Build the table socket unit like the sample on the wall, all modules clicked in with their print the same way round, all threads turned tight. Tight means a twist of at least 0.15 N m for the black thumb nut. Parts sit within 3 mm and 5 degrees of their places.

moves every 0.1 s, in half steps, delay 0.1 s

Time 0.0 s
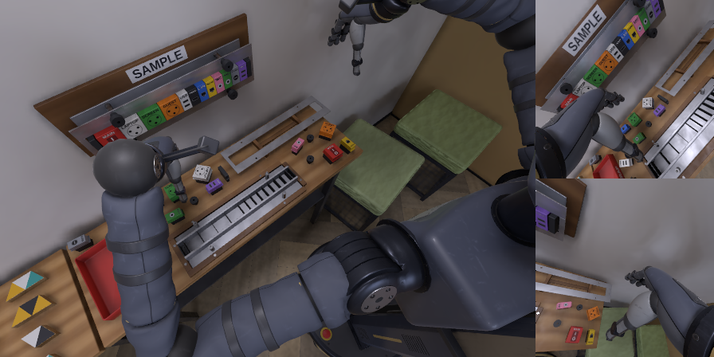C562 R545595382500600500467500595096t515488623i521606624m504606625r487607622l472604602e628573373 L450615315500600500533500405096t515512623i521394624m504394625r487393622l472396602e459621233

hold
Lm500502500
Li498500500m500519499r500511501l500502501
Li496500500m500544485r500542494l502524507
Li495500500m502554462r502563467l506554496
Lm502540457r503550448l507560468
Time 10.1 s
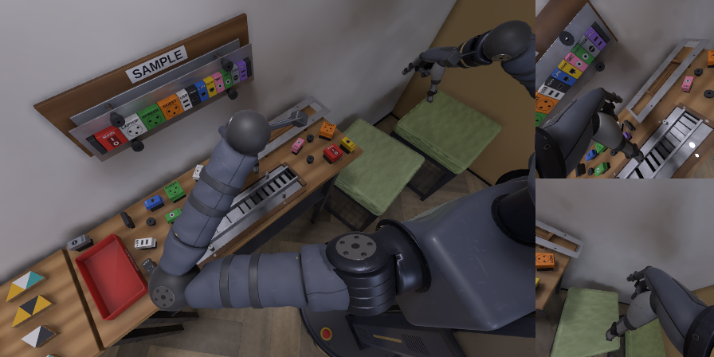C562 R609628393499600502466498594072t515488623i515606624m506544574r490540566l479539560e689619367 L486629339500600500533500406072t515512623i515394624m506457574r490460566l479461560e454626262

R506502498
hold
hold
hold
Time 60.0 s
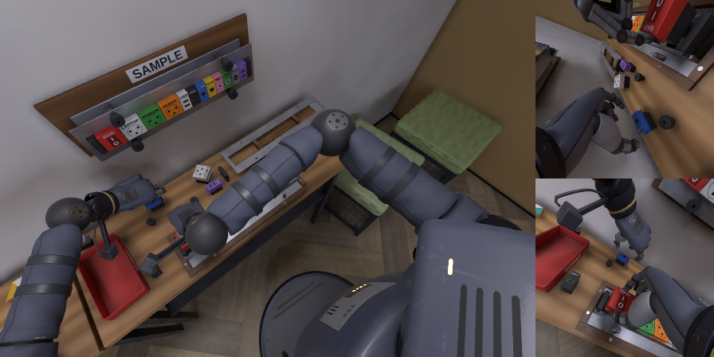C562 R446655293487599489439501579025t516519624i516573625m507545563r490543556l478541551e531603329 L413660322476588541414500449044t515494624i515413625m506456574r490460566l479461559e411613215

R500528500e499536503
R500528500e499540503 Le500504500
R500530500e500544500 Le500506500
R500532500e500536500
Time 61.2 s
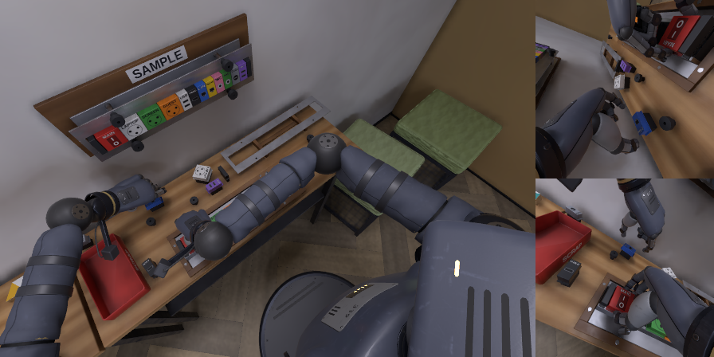C562 R446667293486598490439499579025t516519624i516572625m507545562r490543556l478541551e531619329 L413660322476588541414500449044t515494624i515413625m506456574r490460566l479461559e411613215

R499502498t500505499i500495499 L494524500t500495500i500505500
R499500498499500496500t500499500i500501500 L494532500499502498500t500495500i500505500
R502498499t501498500i501502500 L497530499t500496500i500505500
R502486499t501497500i501503500 L500524500t500496500i500505500
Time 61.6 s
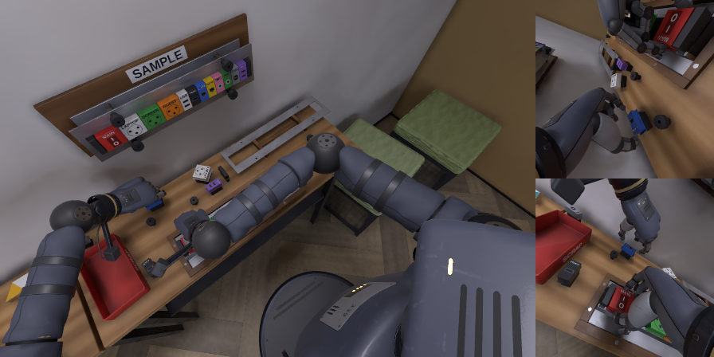C562 R446666293487599489439501579028t515517624i515574625m507545563r490543556l478541551e531619329 L412665322477588540413500450037t515489624i515418625m506456574r490460566l479461559e412616216

R503468501t500496500i500503500 L500518500i500505500
R507444508t500490500i500512500m500499505r500500503l500500503 L500510500t500497500i499505500
R516434524502500499500m500499506r500499503l500499503e516444520 Lt500496500i499505500
R540452560503500497500i500507500m500500506r500498507l501498506e544436541 Lt500496500i500505500e500498500
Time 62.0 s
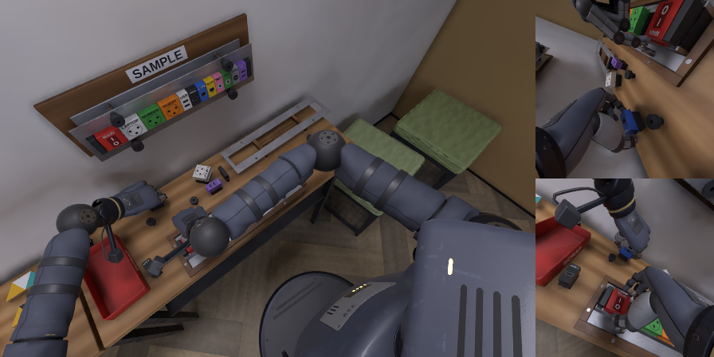C562 R447658294488599489439501579039t515510624i516583625m507544565r490542557l478541552e533613331 L412668322477588541413500450030t515485624i515424625m506456574r490460566l479461559e412617216

R562476590502500495500m500500506r500499504l500499503e570472559 Lt500496500i500506500
R575494611502500495500t499500500m500500505r500500504l500500503 Li501505499
R576498614502500495500m500500504r500500502l500500502 L501498502t501489499i502511498m500500498r500500498l500499498
R578500614504500494500r500500502 L500486500t502481496i503518495m500500497r500500497l501500497
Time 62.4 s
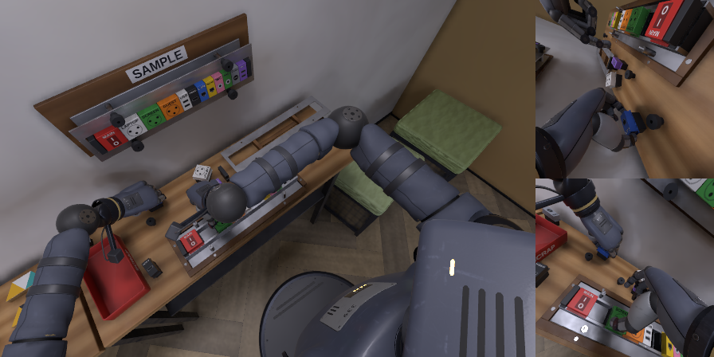C562 R460653314491599492439501579044t515506624i516587625m507544573r490541563l478540557e550609344 L412668322477588541413500450027t515484624i515427625m506456574r490460566l479461559e412616216

R577498612504500494500r500500502l500500502e605496543 L500468500t502479495i502519495m500500497l501499497
R578498614505500496500e604496537 L502444499t502478496i502520495m500500497r500500497l501499497
R578498614505500496500r500499501l501500501e603496529 L511428500500504500500m500500497r500500497e499482498
R578498614504500494500r500499501l501499501e600496519 L544434502500524500500m500500497l500500498e500480511
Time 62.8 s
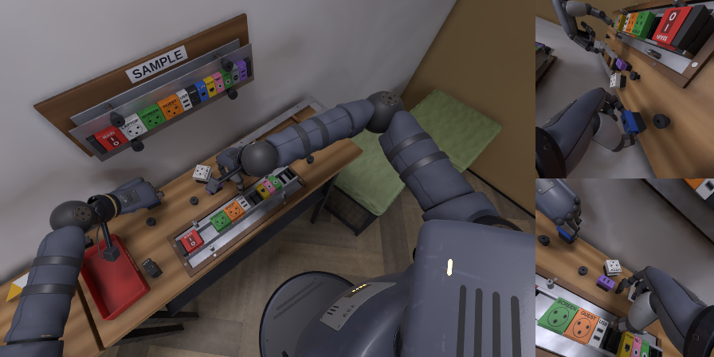C562 R476653338494600495439500579044t515507624i516587625m507544574r490541565l478540559e573609352 L412659322477588541413500450025t515482624i515428625m507456570r490460562l479460555e411613215

R577500612504500494500e593500513 L584460500500546500500m500500497r500500497l500500498e499490526
R573496611505500496500e588498507 L609476505500562500500e503494542
R571498606505500496500 L624492506500570500500m500500497r500499497l500499498e506504555
R563498591505500496500 L629500506500572500500e510508571
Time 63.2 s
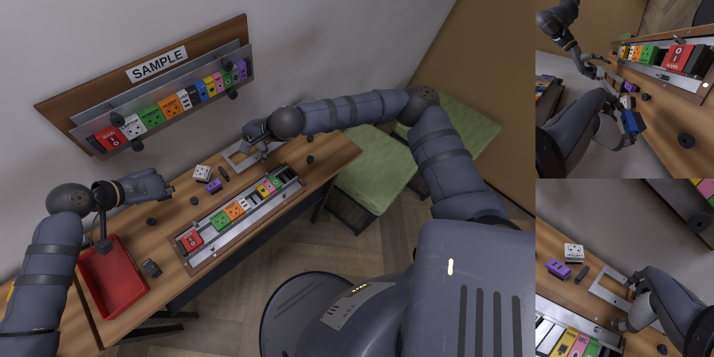C562 R493652362497600498439500579044t515507624i516587625m507544574r490540566l479539560e592609354 L431651323492588546401500483025t515482625i516428625m507456567r490460559l479460553e412612223

R550500573503500497500 L628502504500572500500m500500497e516508580
R535500551501500497500 L627500507499572498500m500499498r499499499l500499499e522508586
R524498534501500497500 L627500507499572498500e530502595
R513500517 L625502508498570501500
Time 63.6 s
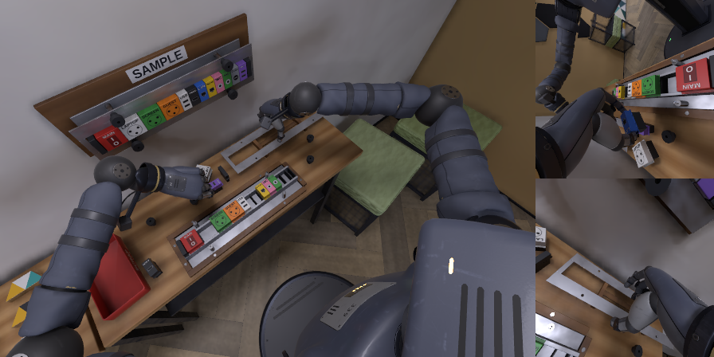C562 R502652376500600499439500579044t515507624i516587625m507544574r490540566l479539560e599609353 L460651324517588544407500536025t515482625i516428625m507455563r490458557l478459551e417613241

L617498509500566500500m500500499r500498499
L601498506500556500500
L579504504500544500500
L550512502500528500500e529502542
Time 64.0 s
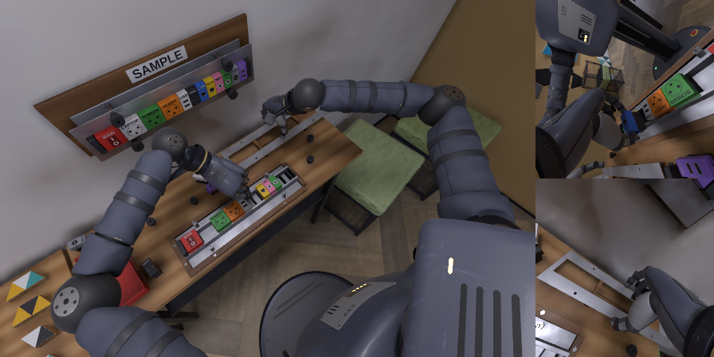C562 R503652377500600500439500579044t515507624i516587625m507544574r490540566l479539560e600609353 L484651325534588532432500573025t515482625i516428625m507455563r490457556l478458551e426614259

L524520501499514498500e518506523
L507514502e505504509
L500506500500500500500
hold
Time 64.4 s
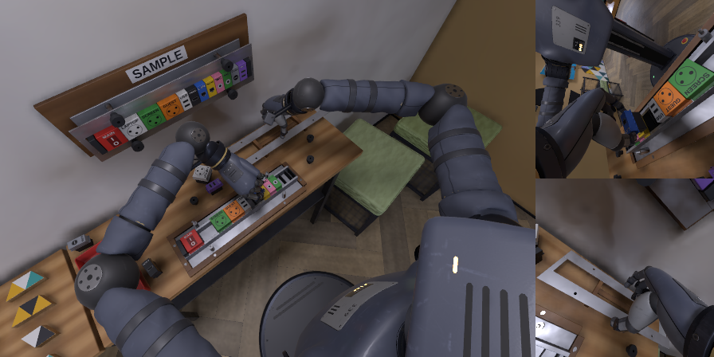C562 R503653377500600500439500579044t515507624i516587625m507544574r490540566l479539560e600610353 L489655325538588528439500580025t515482625i516428625m507455562r490457556l478458551e428615262

hold
L499508498
L499516498502500499500
L499524498
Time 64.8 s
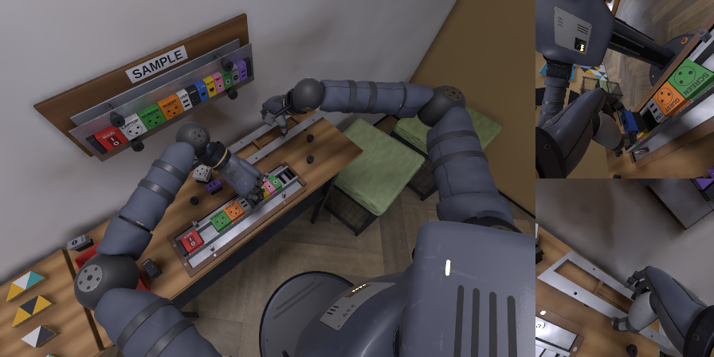C562 R503652377500600500439500579044t515507624i516587625m507544574r490540566l479539560e600609353 L489655325537588529439500579025t515482625i516428625m507455562r490457556l478458551e428616262

L500528500
R500500500 L500530500
L500530500
L500532500500498500500
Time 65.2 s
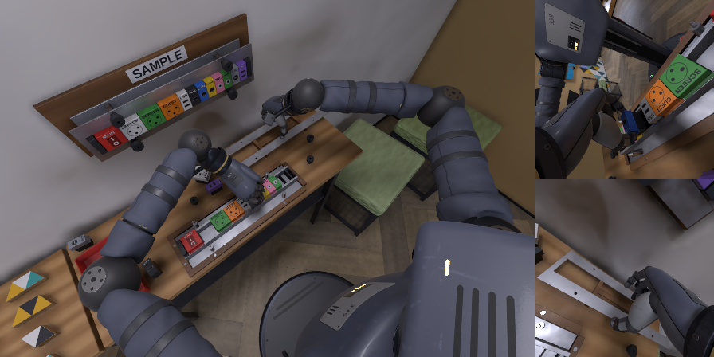C562 R503652377500600500439500579044t515507624i516587625m507544574r490540566l479539560e599609353 L489661325538588529439500580025t515482625i516428625m507455562r490457556l478458551e428619261

L498532501
L497542499t505479495e501516497
L498542501e503514501
L500540500t504480496i503521495e503514501
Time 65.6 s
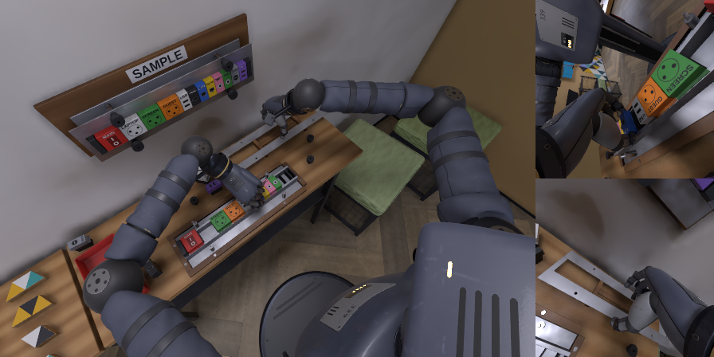C562 R503652377500600500439500579044t515507624i516587625m507544574r490540566l479539560e599609353 L489665325538587530439499579025t512481624i515427625m507455562r490457556l478458551e428621261

Le503514501
L499524503
hold
L501522502t504484498i503515497
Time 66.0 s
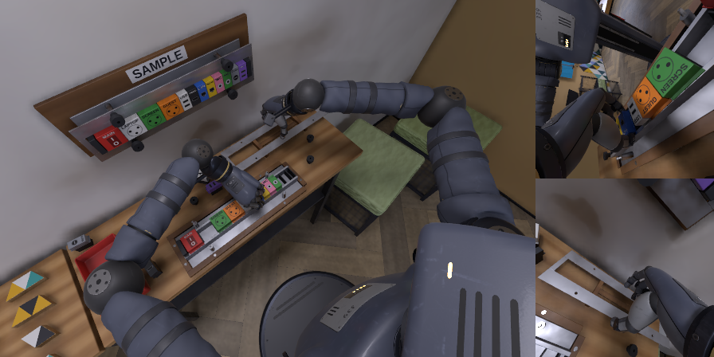C562 R503652377500600500439500579044t515507624i516587625m507544574r490540566l479539560e599609353 L489667325538587530439500579025t512482624i514428625m507455562r490457556l478458551e428622261

L501512502t501495499i501505499
L499502503t500501500i500499500
L501498502t500502500i500498500
R497500499 L501496502t500503500i500497500
